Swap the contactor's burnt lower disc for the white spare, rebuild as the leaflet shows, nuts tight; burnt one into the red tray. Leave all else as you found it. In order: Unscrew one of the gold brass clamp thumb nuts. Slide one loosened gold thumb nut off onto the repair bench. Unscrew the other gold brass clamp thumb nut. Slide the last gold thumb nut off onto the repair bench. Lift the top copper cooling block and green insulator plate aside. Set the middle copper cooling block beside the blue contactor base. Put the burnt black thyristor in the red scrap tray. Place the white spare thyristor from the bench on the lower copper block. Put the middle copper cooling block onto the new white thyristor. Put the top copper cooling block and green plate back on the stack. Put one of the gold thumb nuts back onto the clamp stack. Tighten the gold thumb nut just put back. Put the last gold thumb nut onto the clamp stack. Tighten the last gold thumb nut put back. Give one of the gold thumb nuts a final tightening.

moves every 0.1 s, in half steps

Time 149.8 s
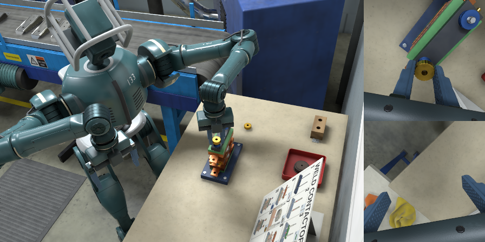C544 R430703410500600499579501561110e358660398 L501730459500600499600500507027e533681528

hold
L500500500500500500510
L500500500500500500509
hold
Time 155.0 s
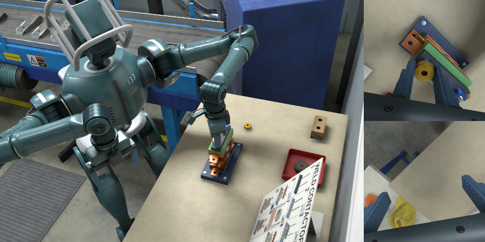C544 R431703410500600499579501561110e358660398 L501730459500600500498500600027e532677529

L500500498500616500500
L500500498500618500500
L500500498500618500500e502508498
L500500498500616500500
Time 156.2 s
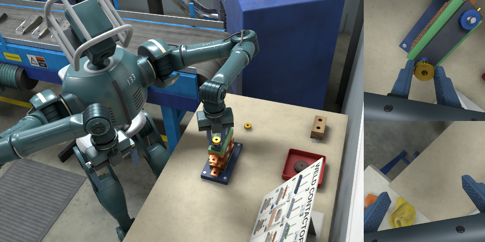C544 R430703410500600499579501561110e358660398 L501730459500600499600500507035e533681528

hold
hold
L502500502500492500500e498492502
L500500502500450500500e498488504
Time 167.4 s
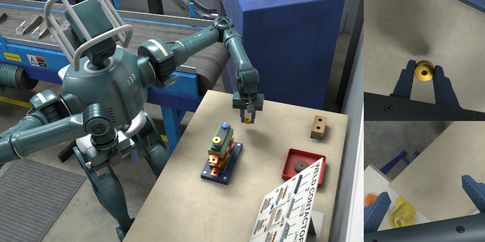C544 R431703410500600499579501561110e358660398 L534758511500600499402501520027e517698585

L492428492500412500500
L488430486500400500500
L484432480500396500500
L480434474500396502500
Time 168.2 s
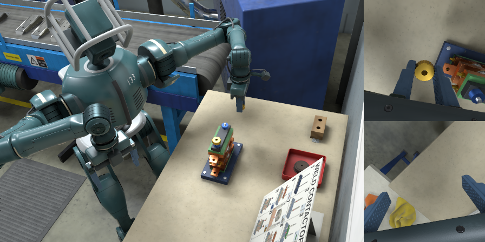C544 R430703410500600499579501561110e358660398 L525730499501600499478499402027e524694575

L463460451500394502500
L461466447500394502500
L459474447500398502500
L459480447500408500500
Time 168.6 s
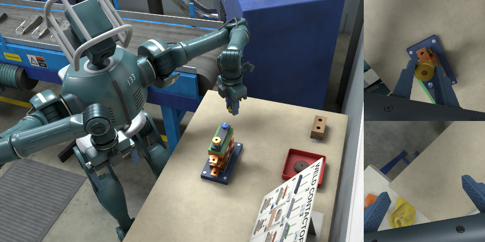C544 R431703410500600499579501561110e358660398 L517724488501600499553499415027e530688562

L461484449500418500500e513468442
L469492457500448502500
L477500470500476500500
L486510486498492500500
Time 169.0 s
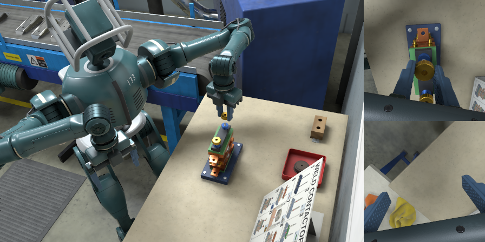C544 R430703410500600499579501561110e358661398 L510723480501600500577499437027e532683551

L496514496
hold
hold
L500500500
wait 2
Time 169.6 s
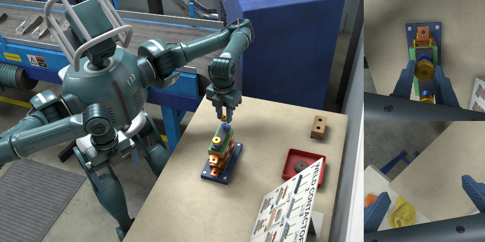C544 R431703410500600499579501561110e358661398 L510724480501600499578499437027e532683551

hold
L502506500502504500500
L502512500502510500500
L500518500502508500500
L498520500
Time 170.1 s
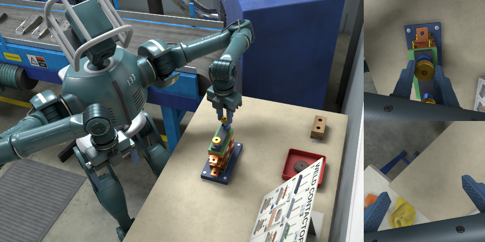C544 R431703410500600499579501561110e358661398 L510727480501600500575499433027e533684551

L500516500
L500512500
hold
hold
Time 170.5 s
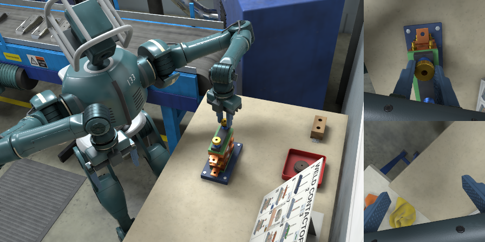C544 R430703410500600499579501561110e358661398 L510729480501600500574499433027e533685551

L502502500500548500500
L502504500500596500500
L502504500500612502500e500502500
L502504500500614502500
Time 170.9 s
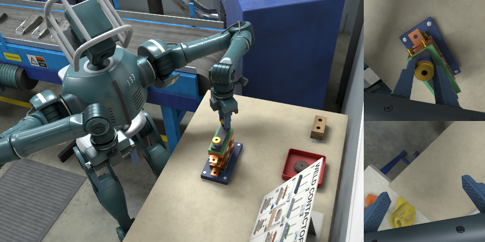C544 R430703410500600499579501561110e358660398 L510729480500600500527500404027e533686551

L502504500500614500500
L502504500500614500500
L502504500500614500500
L502504500500616500500e500500502
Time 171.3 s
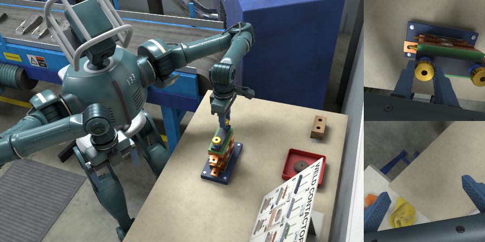C544 R430703410500600499579501561110e358660398 L510729480500600500445500416027e533687551

L502504500500614500500
L502504500500614500500
L502504500500614500500
L502504500500614500500
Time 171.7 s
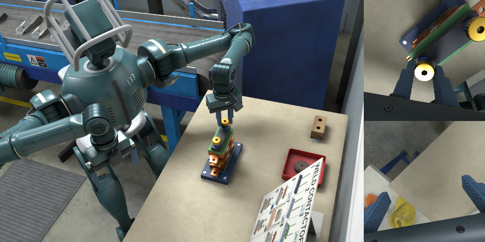C544 R430703410500600499579501561110e358660398 L510729480501600500401501488027e533688551

L500504500500614500500e500502498
L500504500500616500500
L500502500502614502500
L500502500502614500500
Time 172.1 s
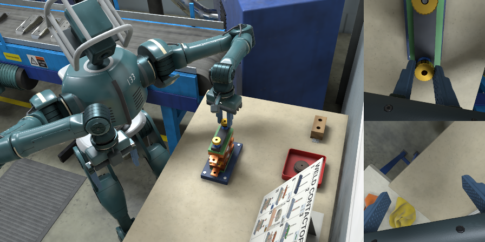C544 R430703410500600499579501561110e358660398 L510729480500600500426500567027e533689550

L500502500500616500500e500500502
L500500500500614502500
L500500500500614502500
L500498500500614500500
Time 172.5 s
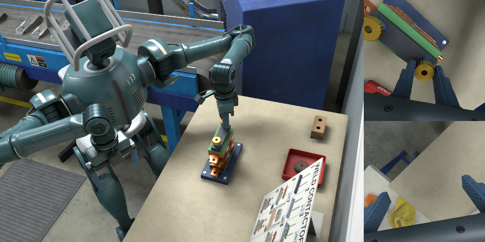C544 R430703410500600499579501561110e358660398 L510729480500600500503500600027e533689550

L500496500500614500500
L500496500500614500500e500500500
L500494500500614500500
L500494500502612500500
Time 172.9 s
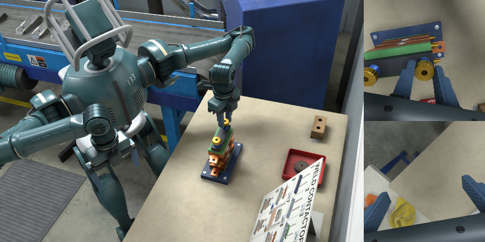C544 R431703410500600499579501561110e358661398 L510729480500600500578500563027e534690550

L500492500500614500500
L502492500500606500500e500494502
L502490500500566500500e500494500
hold
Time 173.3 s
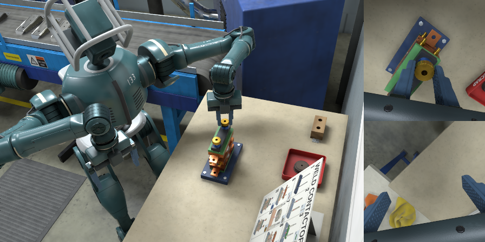C544 R431702410500600499579501561110e358660398 L510729480500600500600500496027e534691550

hold
hold
L502492500500500500510
L502492500500500500509
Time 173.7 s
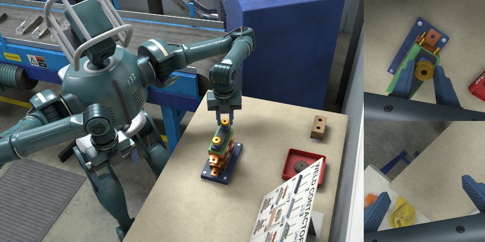C544 R431702410500600499579501561110e358660398 L510729479500600500600500495034e534691550

L500492500
hold
L500502500500474500500
L500502502500428498500
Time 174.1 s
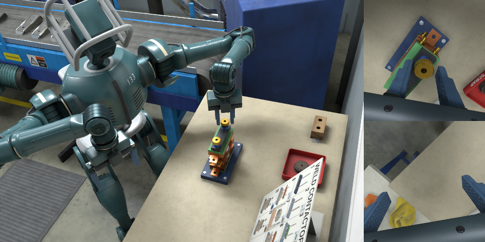C544 R431703410500600499579501561110e358660398 L510728479500600500599500510036e534691550

L500502502500396498500
L500502500500388500500e498492500
L500502500500386500500
L500500500500386500500
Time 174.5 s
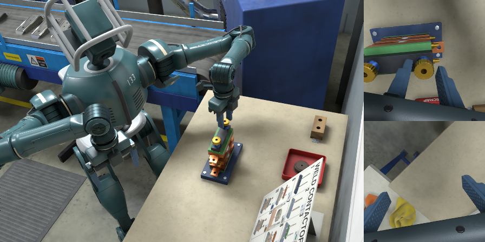C544 R430703410500600499579501561110e358661398 L510729480501600500558499581036e533690550

L500500500500388500500
L500500500500386500500
L500500500500386500500e498490502
L500502500500386500500
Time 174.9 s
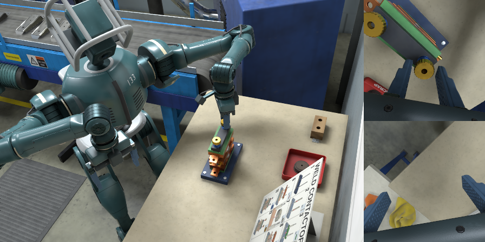C544 R430703410500600499579501561110e358661398 L510729480500600500476500597036e533689550

L500500500500388498500
L500502500500386498500
L500500500500386498500
L500500500500386500500e498490502
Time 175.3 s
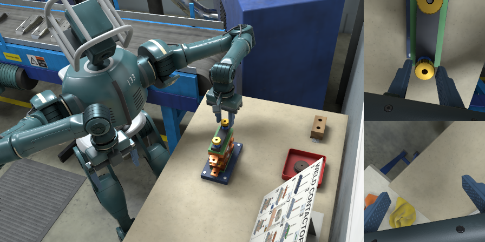C544 R430703410500600499579501561110e358661398 L510729480500600501411500545036e533688550

L500500500498388500500
L500500500498386498500
L500502500500386500500
L500502500500388500500
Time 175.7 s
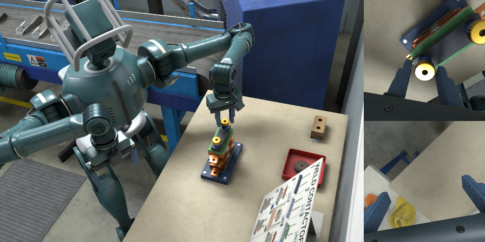C544 R430703410500600499579501561110e358661398 L510729480500600500408500462036e533687551

L500500500500386500500
L500500500500386500500e498490500
L500500500500386500500
L500502500500388500500
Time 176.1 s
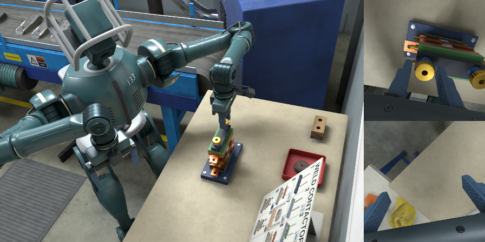C544 R430703410500600499579501561110e358660398 L510729480500600500469500405036e533686551

L500502500500386500500
L500500500502388500500
L500500500502388500500e498490498
L500502500500386498500
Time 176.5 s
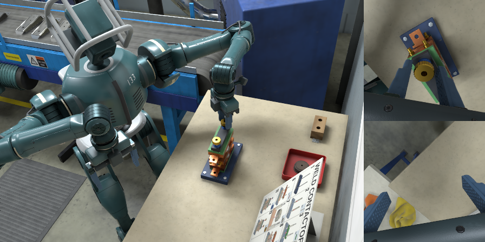C544 R430703410500600499579501561110e358660398 L510729480500600500552500415036e533685551

L498500500500412498463
L500500500500458500500
hold
hold
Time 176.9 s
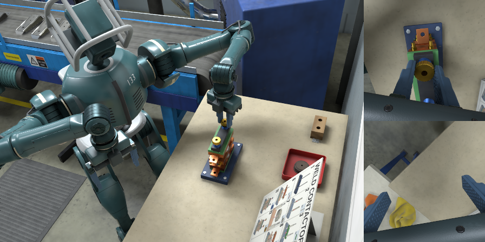C544 R430703410500600499579501561110e358661398 L510729480501600500575500433027e533685551

L500500500500526500500
L500500500500572500500
L500500500500604500500
L500500500500612502500e500500500
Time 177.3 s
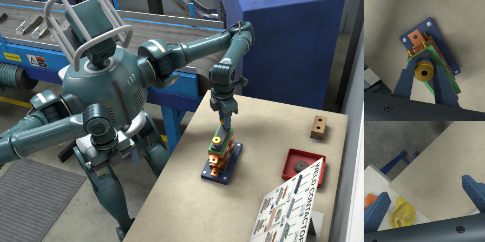C544 R431703410500600499579501561110e358661398 L510729480501600500526500404027e533686551

L500500500500612502500
L500500500500612500500
L500500500500614500500
L500500500500614500500e500500500
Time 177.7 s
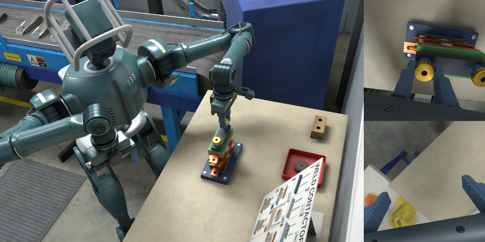C544 R431703410500600499579501561110e358660398 L510730480500600500444500417027e533687551

L500500500500612500500
L500500500500612500500
L500500500500614500500
L500500500500614500500
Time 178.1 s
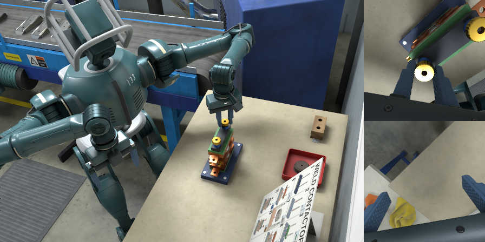C544 R430703410500600499579501561110e358660398 L510730479501600500401501488027e533688551

L500500500500614500500e500500500
L500500502500612500500
L502500502500614500500
L502500502502614500500
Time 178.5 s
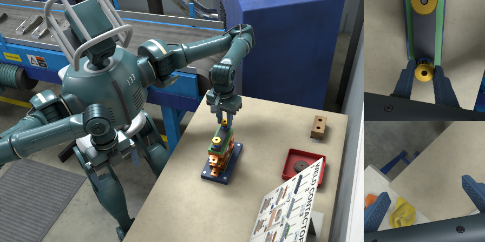C544 R430703410500600499579501561110e358660398 L510730480501600499427501568027e533689551

L502500500502614500500
L502500500502612500500e500496498
L502500500500612502500
L502500500500612502500
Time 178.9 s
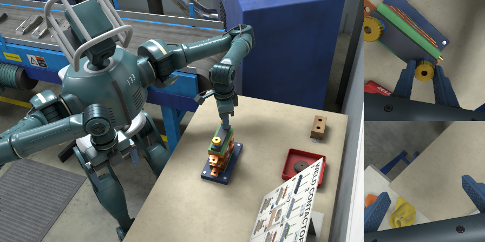C544 R430703410500600499579501561110e358661398 L510730480500600500503500600027e533689550

L502502500502614500500
L502502500500614500500
L502502500500614500500
L502502500500614500500e500498502
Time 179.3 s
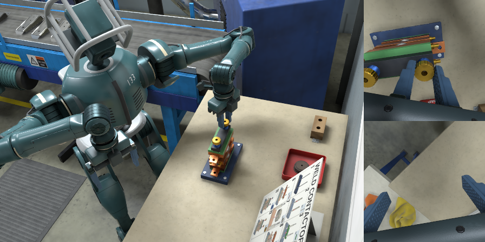C544 R430703410500600499579501561110e358661398 L510730480500600500578500562027e534691550

L502502500500612500500
L502502500500612500500
L502502500500588500500
L502500500500544500500
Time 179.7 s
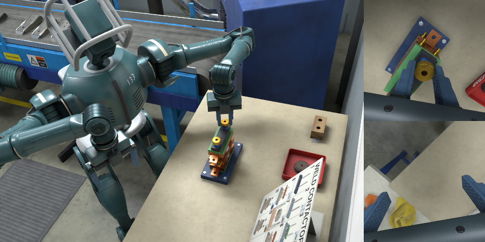C544 R430703410500600499579501561110e358660398 L510730480500600500600500497027e534691550

hold
hold
L502500500500498500510
hold
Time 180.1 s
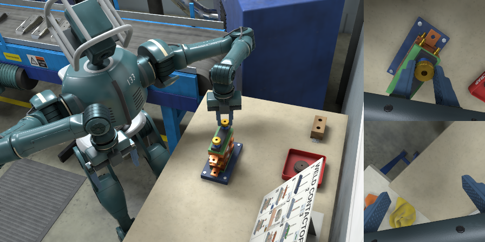C544 R430703410500600499579501561110e358660398 L510730480500600500600500495032e534691550

hold
hold
L498500500500492500500
L498500500500452500500
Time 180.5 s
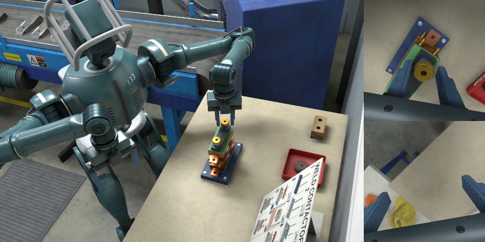C544 R430703410500600499579501561110e358660398 L510730480500600500600500502037e534691550

L500500500500410500500
L500500500500390500500e498492500
L500500500500386500500
L500500500500388500500
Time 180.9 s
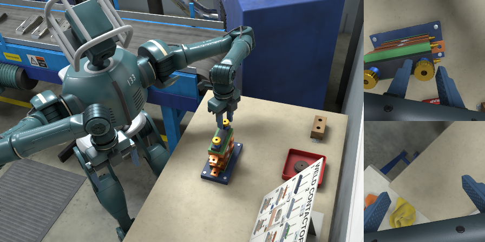C544 R430703410500600499579501561110e358661398 L510730480500600500567500575037e533690550

L500500500500388500500
L500500500500386500500e498492498
L500500500500386500500
L500500500500386498500
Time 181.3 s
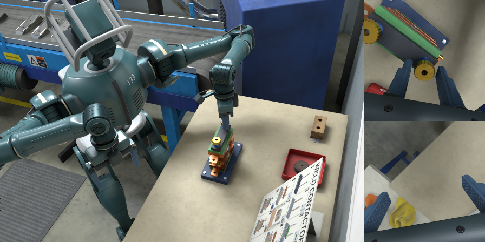C544 R430703410500600499579501561110e358661398 L510730480500600500486500599037e533689550

L500502500500386498500
L500500500500388500500e500494504
L500500500500388500500
L500500500500388500500
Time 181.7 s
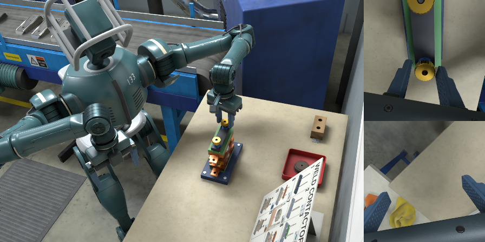C544 R431703410500600499579501561110e358660398 L510730480500600500416500555037e533688550

L500500500500386500500
L500500500500386500500e498492502
L500500500500388498500
L500498500500386498500
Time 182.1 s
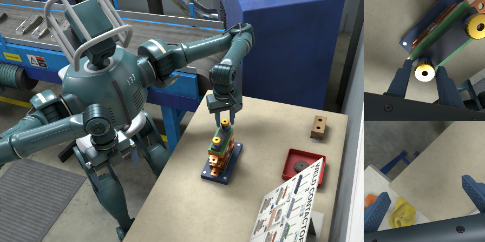C544 R430703410500600499579501561110e358661398 L510730480500600500404501472037e533688551

L500500500500386500500
L500500500500386500500e498490502
L500500500500386498500
L500500500500386498500
